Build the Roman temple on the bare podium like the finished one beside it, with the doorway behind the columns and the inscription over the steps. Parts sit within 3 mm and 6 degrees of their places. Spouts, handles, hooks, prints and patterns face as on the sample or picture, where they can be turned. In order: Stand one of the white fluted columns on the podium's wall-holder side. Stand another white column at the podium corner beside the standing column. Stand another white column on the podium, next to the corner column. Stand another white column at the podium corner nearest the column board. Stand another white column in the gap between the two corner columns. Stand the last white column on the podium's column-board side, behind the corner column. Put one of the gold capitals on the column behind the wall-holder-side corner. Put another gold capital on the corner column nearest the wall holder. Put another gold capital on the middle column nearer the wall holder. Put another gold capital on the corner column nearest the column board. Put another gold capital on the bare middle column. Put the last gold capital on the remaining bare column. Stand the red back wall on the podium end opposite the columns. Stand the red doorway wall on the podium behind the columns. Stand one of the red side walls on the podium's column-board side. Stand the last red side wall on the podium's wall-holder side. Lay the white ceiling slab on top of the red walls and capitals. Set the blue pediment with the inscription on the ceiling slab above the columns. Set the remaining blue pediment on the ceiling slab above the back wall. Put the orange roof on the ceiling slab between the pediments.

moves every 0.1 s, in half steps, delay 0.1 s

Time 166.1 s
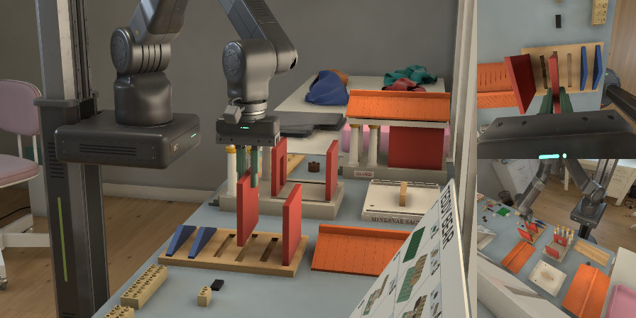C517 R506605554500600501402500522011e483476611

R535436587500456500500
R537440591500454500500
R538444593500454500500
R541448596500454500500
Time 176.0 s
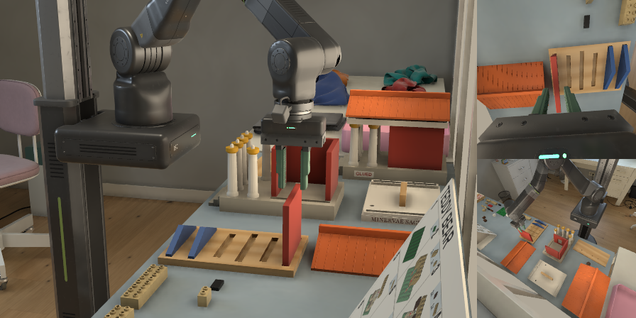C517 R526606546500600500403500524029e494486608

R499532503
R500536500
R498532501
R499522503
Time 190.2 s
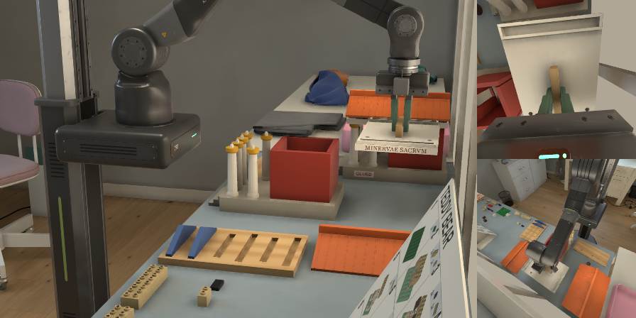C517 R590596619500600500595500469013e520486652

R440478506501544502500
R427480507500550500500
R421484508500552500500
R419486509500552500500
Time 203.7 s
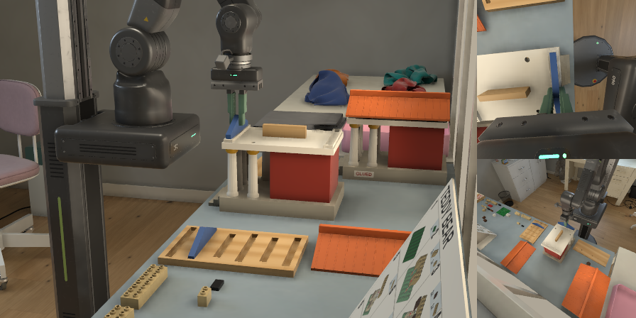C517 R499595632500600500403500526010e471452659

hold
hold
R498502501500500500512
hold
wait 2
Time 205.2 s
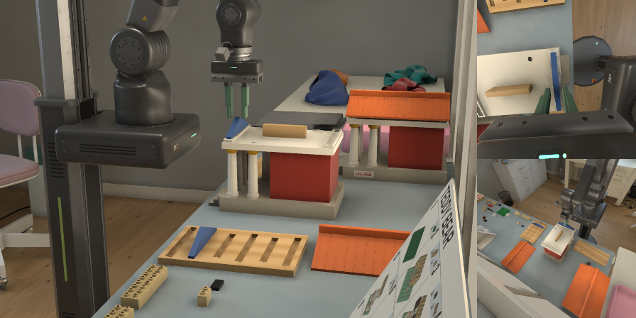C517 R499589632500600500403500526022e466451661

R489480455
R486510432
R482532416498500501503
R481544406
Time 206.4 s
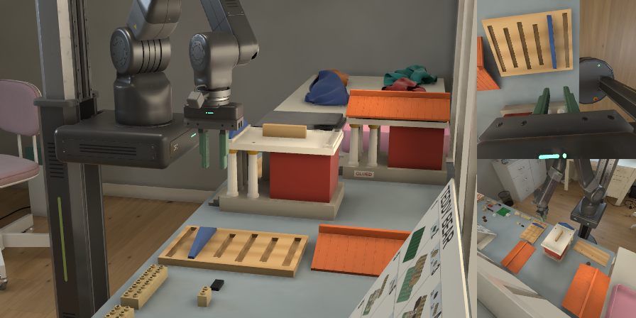C517 R488607578500600500403500525026e476465623

R479548405
R481554425
R487560449
R493552475
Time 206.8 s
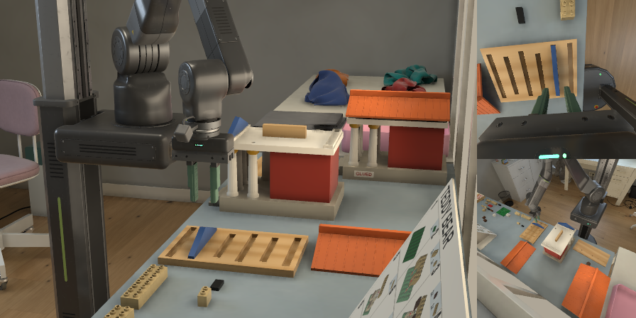C517 R484618559500600501403500525029e477477606

R499536492
R500516500497500499500
hold
hold
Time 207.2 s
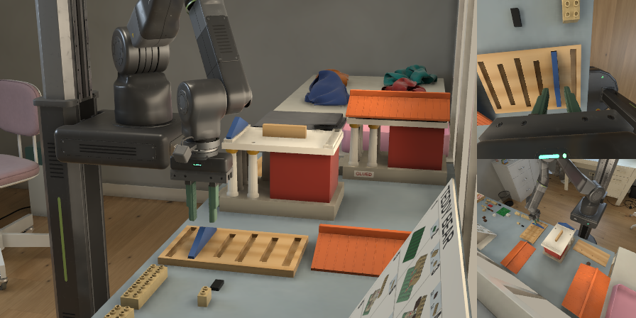C517 R483625557500600500403500524029e479484599

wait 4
R499498503
hold
hold
R499508503
R499520503
R498530501
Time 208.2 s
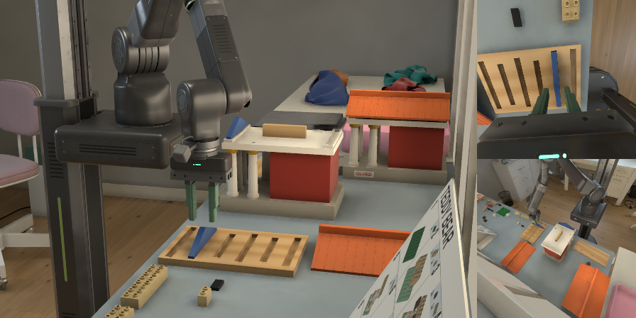C517 R483626557500600500403500524029e479484599

R498536501
R499532503
R499522503
hold
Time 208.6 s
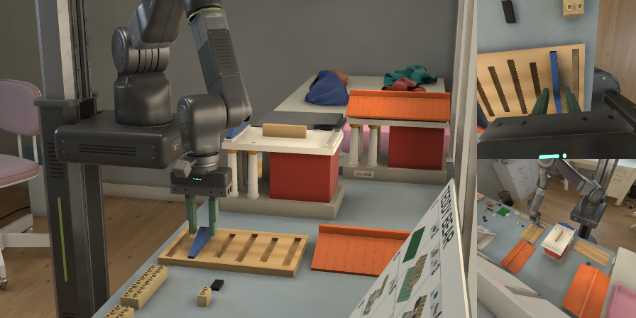C517 R483633557500600500403500524029e481490595

hold
R499498503500500500470
hold
hold
hold
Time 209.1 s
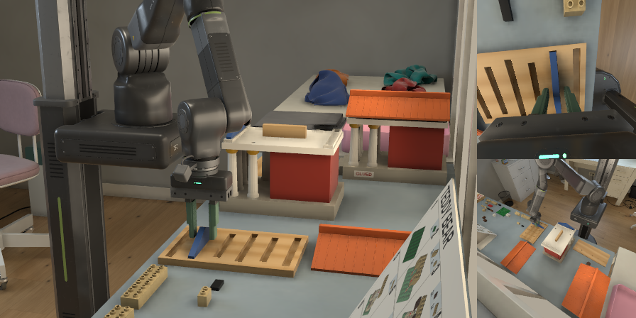C517 R483634557500600500403500524029e481491595

hold
hold
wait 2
R499484503
R499466503
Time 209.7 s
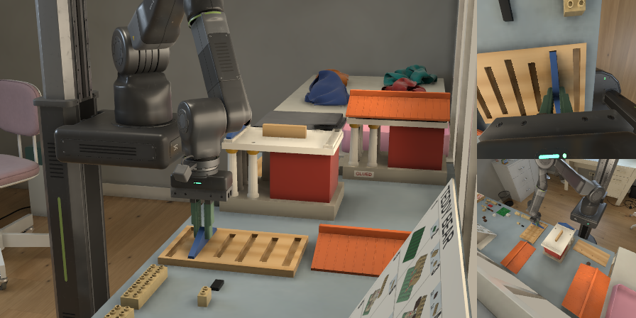C517 R483634557500600500403500524010e481491595

R507442510
R519424518
R539418535
R554422551
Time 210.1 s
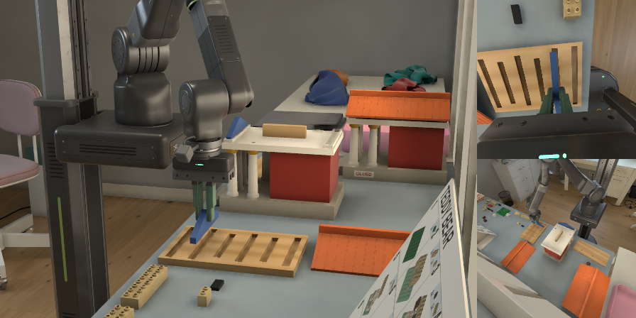C517 R485623559500600500403500525010e479482601

R565426559
R566428563
R568430562
R568430562500500500500
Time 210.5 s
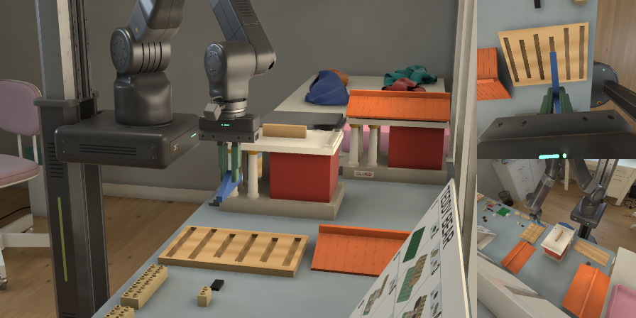C517 R498607570500600500403500525010e481471618

R569434564
R570440568
R576448570
R578456571500502500500
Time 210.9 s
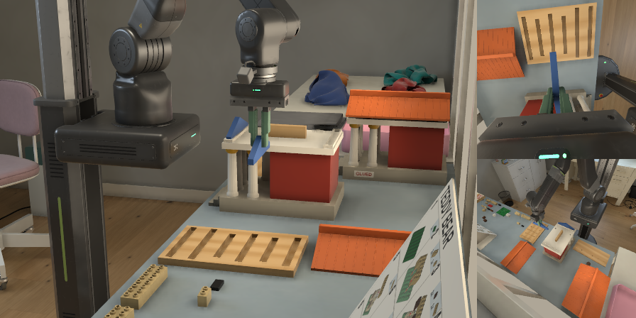C517 R513593584500600499403500525010e482463633

R581466572
R582472574
R583478576502500499500
R583484577
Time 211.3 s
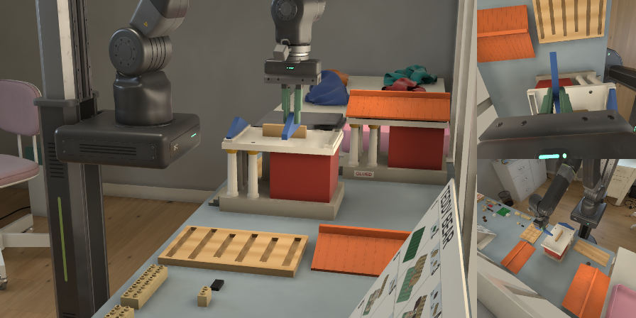C517 R531586599499600499403499525010e485461645

R580490575
R574496566
R555516552
R537536536
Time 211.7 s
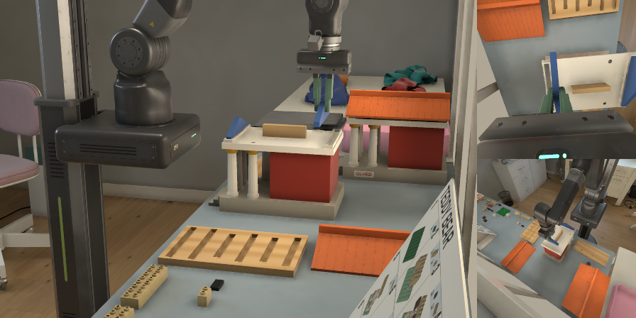C517 R548583614499600499403499526010e492462652

R519540518
R505532507
R498516501
hold
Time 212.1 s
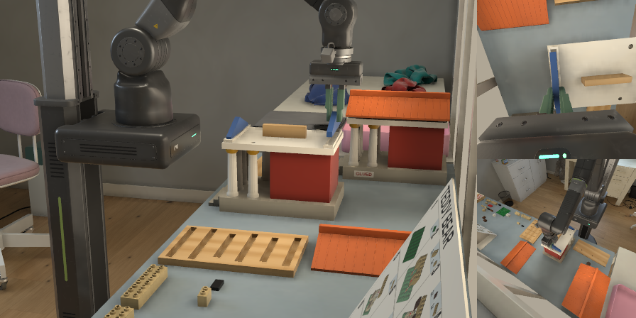C517 R554591619499600500403499526010e498466653

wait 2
R498500501
R497502499
R497504497
R495506493499502498500
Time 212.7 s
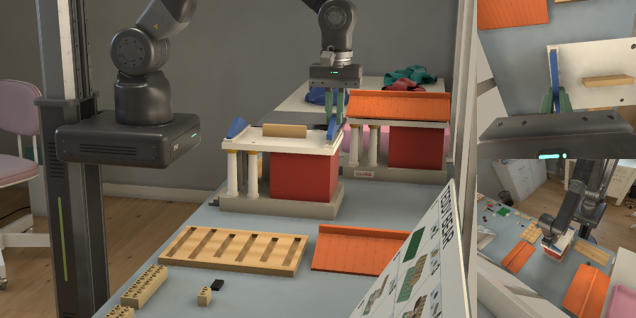C517 R554592619499600500403499526010e499467653

R496508495
R497510499
R498510501
R498510501
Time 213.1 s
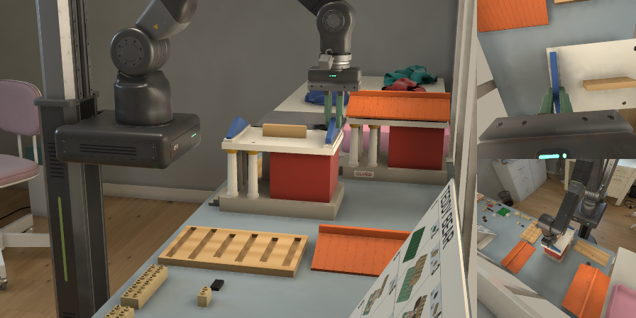C517 R553594618500600500404500526010e500467652

R498510501
hold
hold
R496502502500500500512
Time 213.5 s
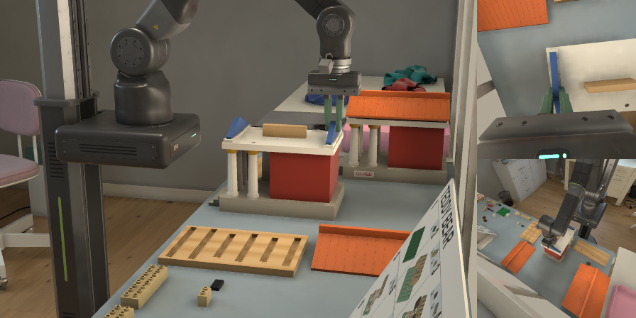C517 R553596618500600500404500526010e501468652

hold
hold
hold
hold
hold
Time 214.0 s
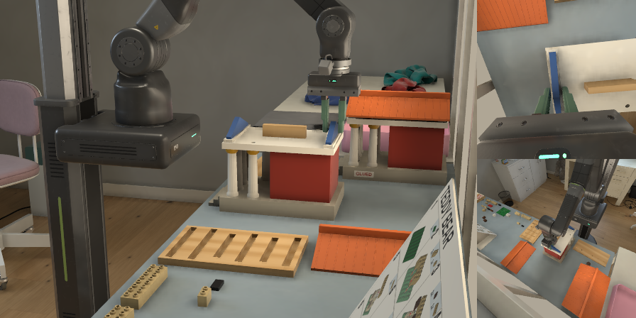C517 R553596618500600500404500526022e501468651

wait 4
R498484501
R497468499
R498450496
R499442494500498500500
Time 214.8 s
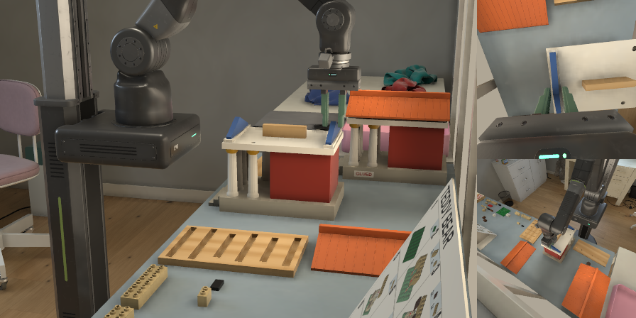C517 R553592618500600500404500526022e499467652

R501452487500492500500
R500472474500484500500
R502498454500468500500
R502516434500452500503
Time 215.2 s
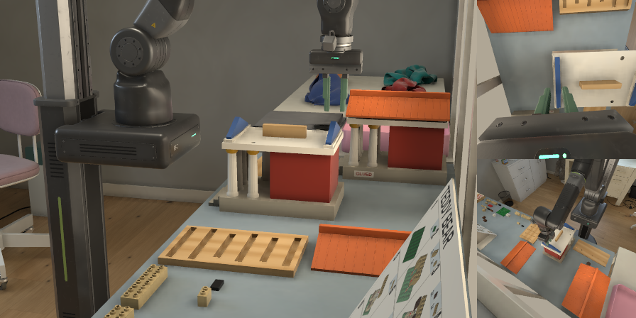C517 R553583613500600500402500518022e494464652

R502532414500442500500
R504538403500436500505
R504542398500432500500
R504542398500430500500
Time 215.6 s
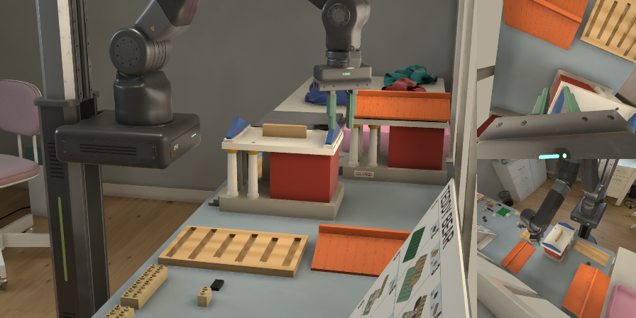C517 R555591595500600500403500474027e500470642

R503542396498430501500
R504542398497432499500
R506542397499432498500
R505542400500432500504
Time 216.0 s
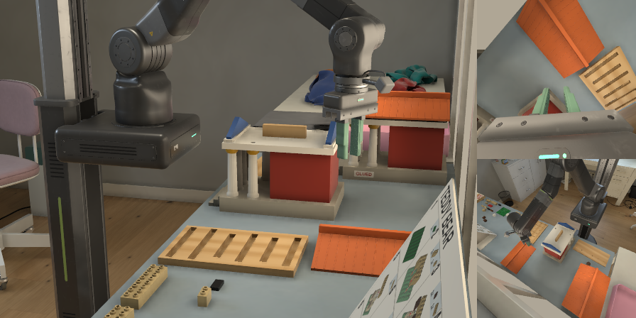C517 R556600572500600500428500430027e506482627

R505542404498434501500
R503542416497440499500
R503546440499456498500
R502548464500474500500
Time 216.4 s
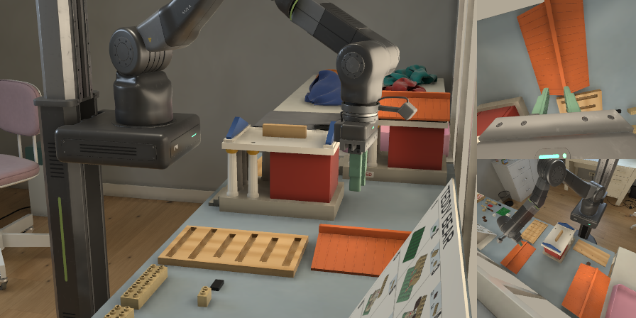C517 R557610552500600500467500406032e510496614

R500542485498488501500
R499530494
R498514501
hold
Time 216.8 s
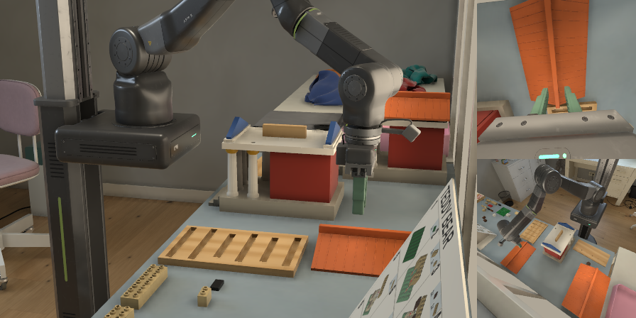C517 R557618549499600500475500403031e512504609

R499498503
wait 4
R500498504
hold
hold
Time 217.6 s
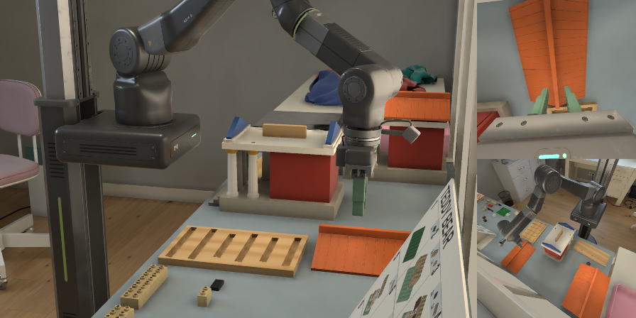C517 R557618549499600500474500403031e512505609

hold
R511500500
R521504498
R527512497499500498500
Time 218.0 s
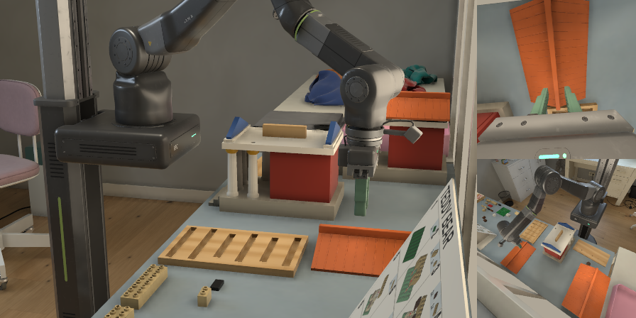C517 R559619549499600500474500403031e513505609

R523520499
R513532501
R505542502
R499536503
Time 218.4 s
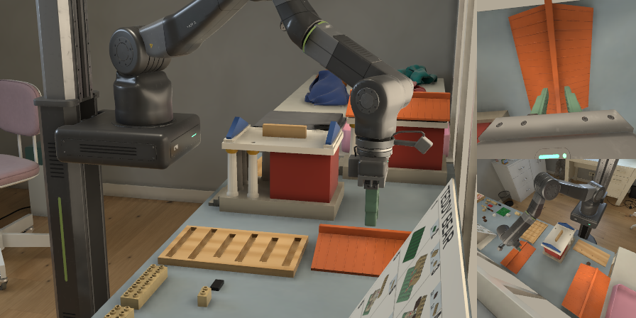C517 R563625548500600500474500403031e516511608

R499524503
R498510501
R498504501
hold
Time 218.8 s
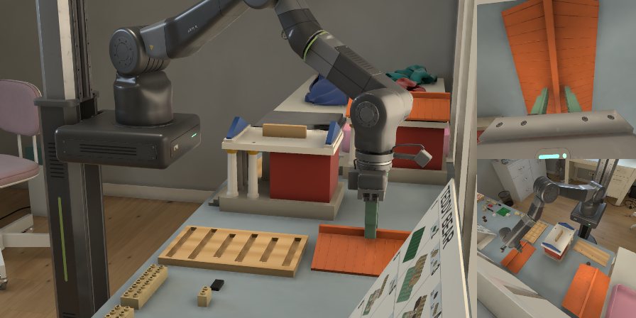C517 R563629548500600500474500403031e517515607

R499498503500500500468
hold
hold
hold
hold
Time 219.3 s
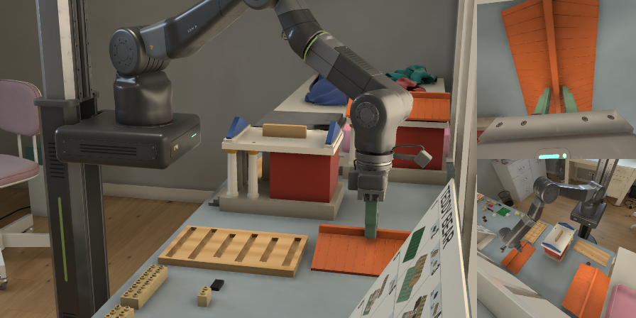C517 R563630548500600500474500403013e517515607

hold
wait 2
R499484503
R499466503
R497438508
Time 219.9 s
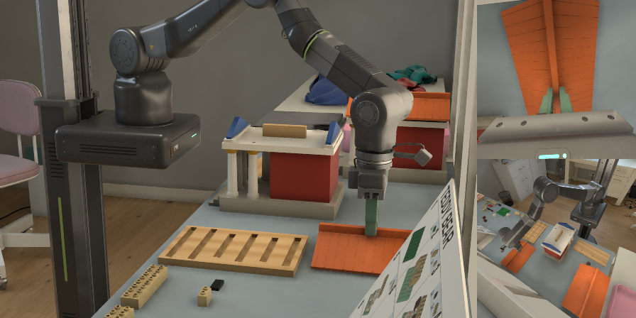C517 R563628548500600500474500403011e517515607

R491418515
R483404531
R474402546
R469404559
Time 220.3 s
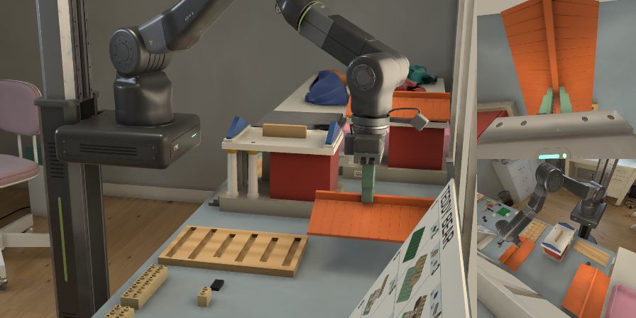C517 R561611552500600500474500403011e513503611

R464408563
R463412566
R462414569
R460422574
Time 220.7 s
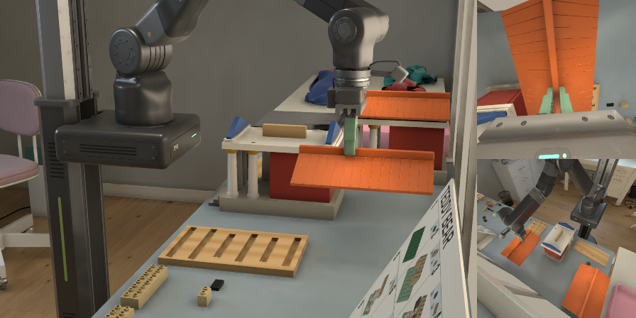C517 R553592566500600500474500403011e504483622

R454432581
R451446589
R450456596
R448464596
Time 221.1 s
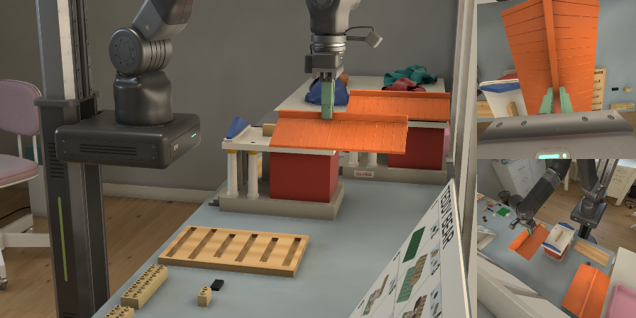C517 R544579583500600500474500403011e492468635

R446468597
R444472598
R445474600
R447476599
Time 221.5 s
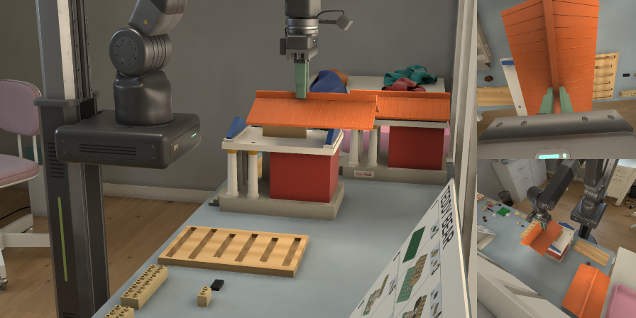C517 R532573604500600499474500403011e479457649

R447480595
R453494583
R462514569
R476540545
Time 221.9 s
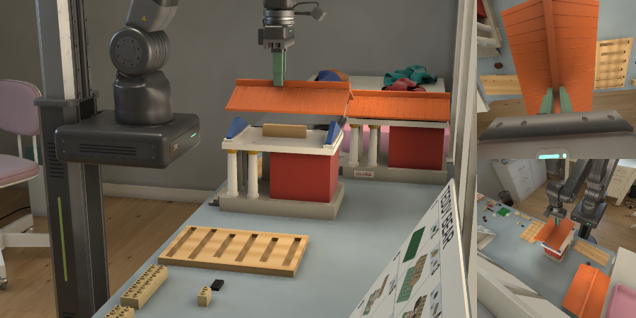C517 R522571623500600499474499403011e466451661

R486558523
R495554509
R499536503
R498516501
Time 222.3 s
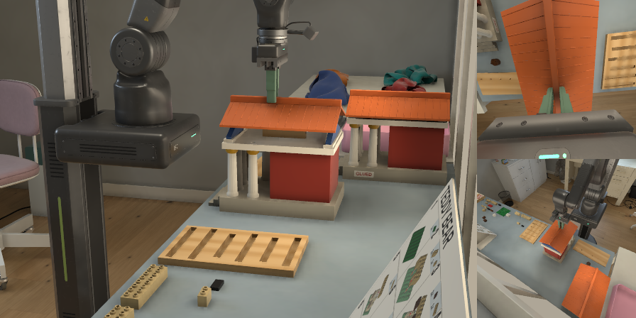C517 R520581627500600500474500403011e469452661

hold
hold
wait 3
R499498498
hold
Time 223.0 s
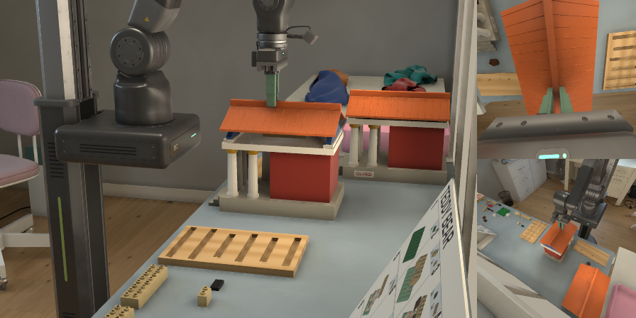C517 R519583627500600500474500403011e471452660

R500500500
hold
hold
hold
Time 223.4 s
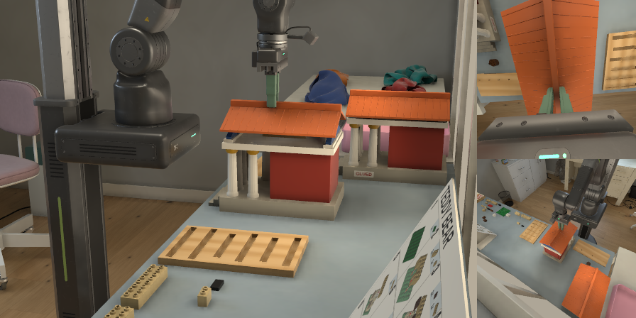C517 R520583627500600500474500403011e472452660

R498502501
R498506501
R498510501
R498510501
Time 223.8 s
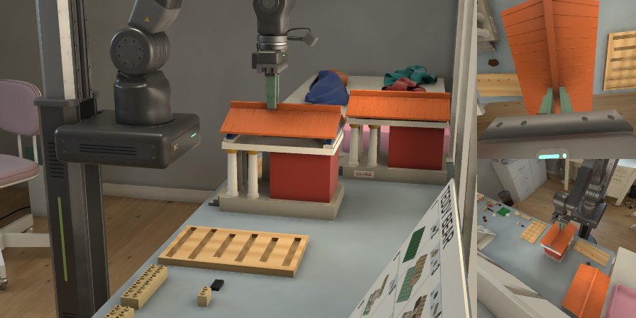C517 R520584627500600500474500403011e472453660

R498510501
R498510501
R498510501
R498508501
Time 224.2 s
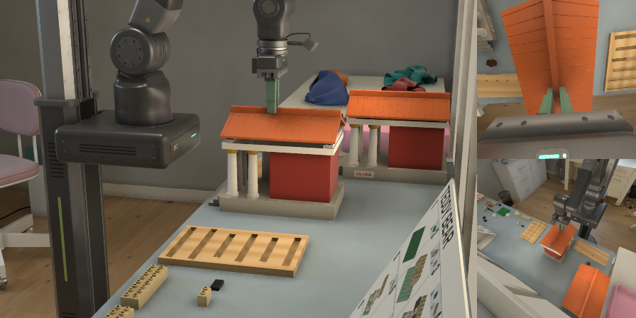C517 R520587627500600500474500403011e475454659

R498508501
hold
hold
R498500501502500499512
